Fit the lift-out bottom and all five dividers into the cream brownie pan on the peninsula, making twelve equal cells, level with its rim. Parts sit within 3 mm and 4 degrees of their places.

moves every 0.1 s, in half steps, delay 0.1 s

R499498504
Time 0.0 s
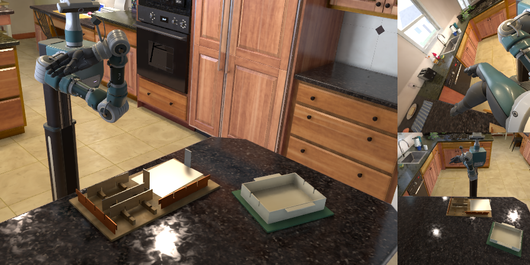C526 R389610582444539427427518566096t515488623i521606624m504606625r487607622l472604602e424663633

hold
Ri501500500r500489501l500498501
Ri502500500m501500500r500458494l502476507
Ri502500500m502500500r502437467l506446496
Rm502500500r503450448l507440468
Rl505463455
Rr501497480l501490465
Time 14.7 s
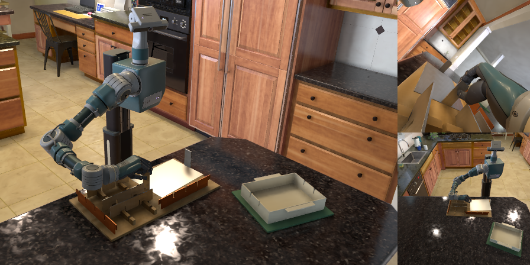C526 R464707582564567536549427548007t515533624i523554625m507555625r490540564l479539558e372697612

Rt502516495r500500497l501500497
Rr500500497
Rr500500497l500501498
Rr500500497l500500498
R501496504
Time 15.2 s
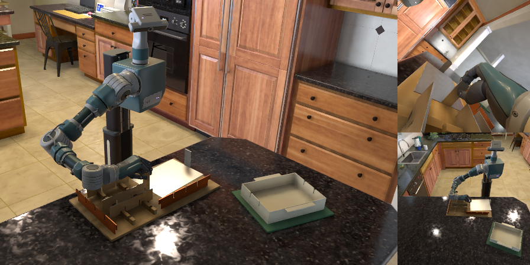C526 R464707582564568536549428549006t514533624i523553624m506555625r491540559l479540554e372696612

R508484508m499491496r499501498l500501498
R515466513
R520444514
R517430512t503517494i499494498m500491495r500501499l500501499e499480486
R510426508e498476484
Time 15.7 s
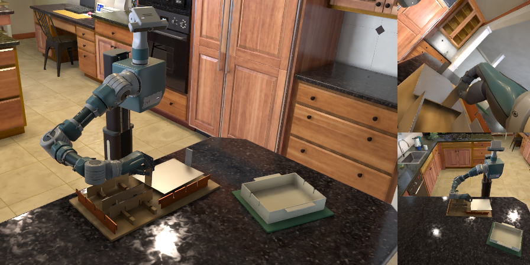C526 R467700584564568536549428549007t513532624i523554625m506555626r490541557l479541552e372694610

R503434505503500497500e499480488
R501456504t507518495m499489494r500502499
hold
hold
hold
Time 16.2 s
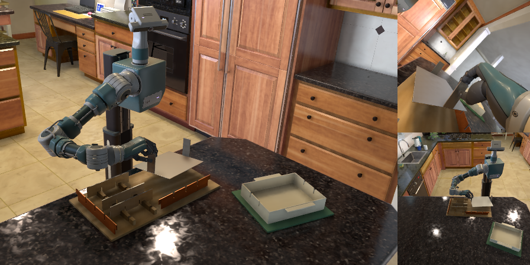C526 R468689584564568536549428549008t512532624i523554625m507556626r490543556l478542551e372691609

Rt509523492i498492497m498486492
Rt509524491i498491496m498485491
hold
R499496504503500497500
hold
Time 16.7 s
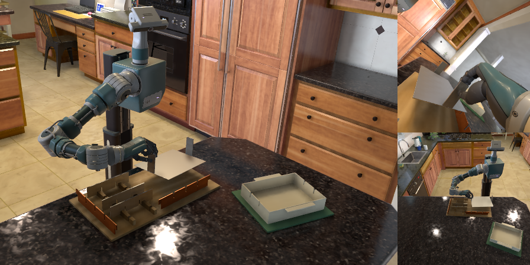C526 R468689584564568536549428549007t513533624i523553624m505555626r490543556l478542551e372691609

hold
R502482501
R508468500503502497500
R526456496503504497500e520498481
R547456491506506499500e535502473
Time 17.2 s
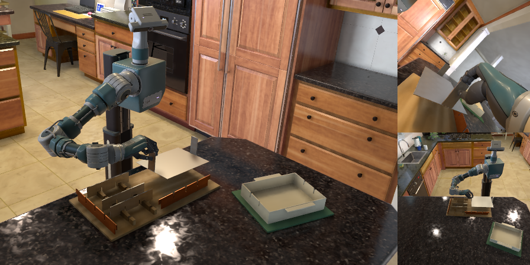C526 R470685584565567536549427547006t514533624i524554625m505555625r490543556l478542551e373690607

R574466484508510498500e551508465
R594480479507512496500e558504461
R601490475507512496500e572516464
R603494475507514496500e576518467
R603496477509514496500e577516471
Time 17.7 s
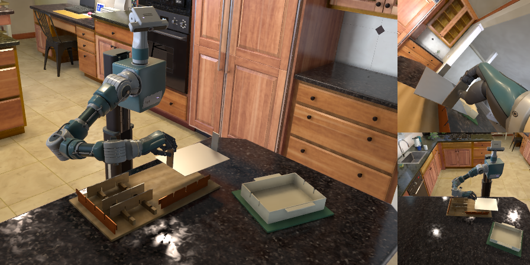C526 R491679578568565534553425540006t514533624i524554625m505554625r490543556l478542551e389691597

R604498479507514496500e578514475
R603498477507514494500
R603498477507514494500
R603496477509514494500
R604498479507514494500
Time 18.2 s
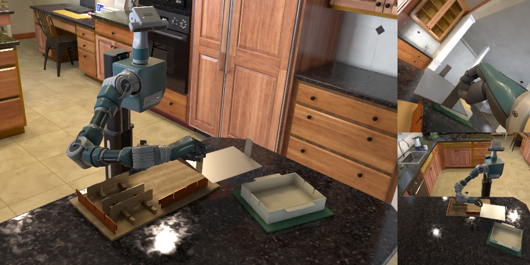C526 R518679571572563530556422529006t514533624i524554625m505554625r490543556l478542551e411695592

R604498479507514494500
R603498477507514494500e592500496
R603498477507514494500e593494500
R602500477507514494500e596494505
R596504481507514494500e594496512
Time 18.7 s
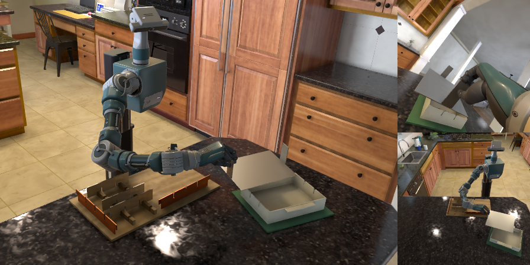C526 R545680564577559524557420518007t515533624i524555625m505554625r490543556l478542551e434694591

R585508484505514495500e586496514
R569514487503510495500
R553518491503508495500
R534524498503506495500
R518524500
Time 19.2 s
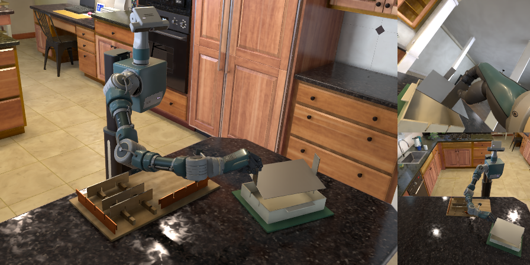C526 R564684559579557520557418510006t515533624i524556625m505553624r490543556l478542551e450693594

R506514501
R501502504
Ri497488495
hold
hold
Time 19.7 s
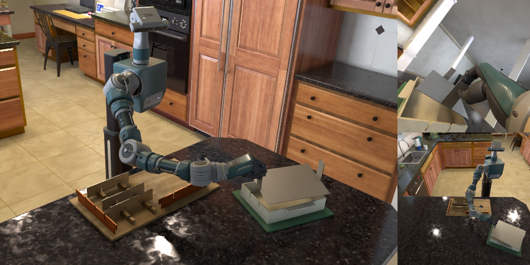C526 R566687559580557519556418510006t515533624i524556625m505553624r490543556l478542551e452693595

R497496503501500496500
R497496503499498494500
R497496503497492495500
R498496500494486493500
R498496500494484493500
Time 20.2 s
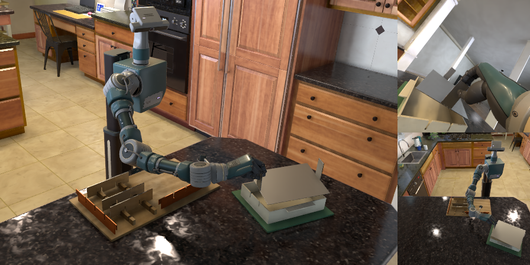C526 R565687559580556521555417513006t515533624i523556625m505553624r490543556l478542551e454691595

R498500500494484493500
R496502501493484496500
R495508503495488495500
R495518505
R495520505501498496500
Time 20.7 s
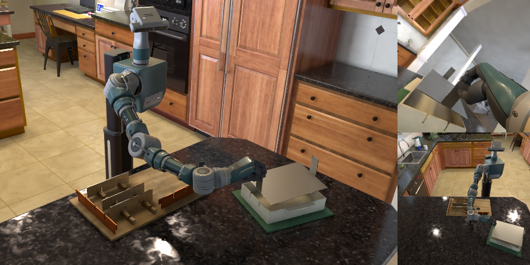C526 R565689558579555528550417525006t516533624i523555625m505553624r490543556l478542551e462685596

hold
hold
Rt504523491i498489496
hold
hold
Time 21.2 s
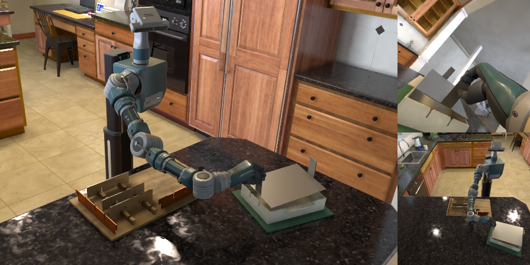C526 R565691558579555528549417525006t515533624i523556625m505553625r490543556l478542551e462685596

hold
R493494506
hold
hold
hold
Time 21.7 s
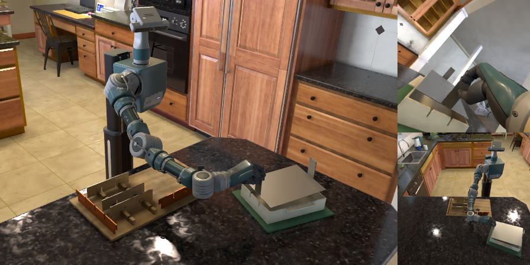C526 R565691558579555528549417525007t515533624i524556625m505553625r490543556l478542551e462685596

R498510507503500497500
R498522509505500497500
R499520504
R500508498
R495504503495502495500
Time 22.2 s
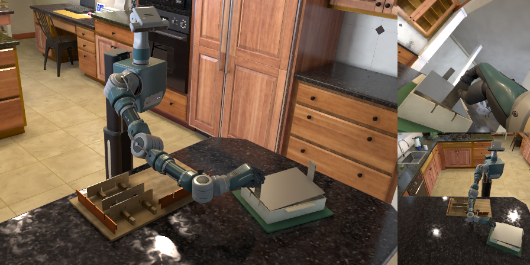C526 R565695558579554529549416523007t515533624i524556625m505553625r490543556l478542551e464684597

R490508511490502492500
R486508512490502494500
R487500507495500497500
R494500510497500505500
R502504510496500509500t503523492i498488496
